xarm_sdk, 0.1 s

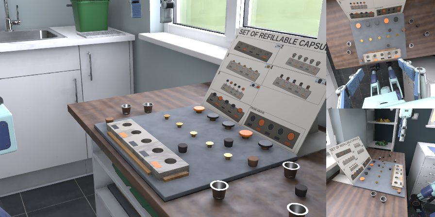R 434 -67 340, 0 0 -100, 0 -100 0, 115. Camera -34 -797 424, 53 77 -34, 82 -57 0
arm.set_servo_cartesian([433.9, -66.7, 339.6, 180.0, 0.0, 0.0])
arm.set_gripper_position(708)

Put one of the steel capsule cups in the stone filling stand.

arm.set_servo_cartesian([454.4, -100.4, 319.6, 180.0, 0.0, 0.0])
arm.set_gripper_position(462)
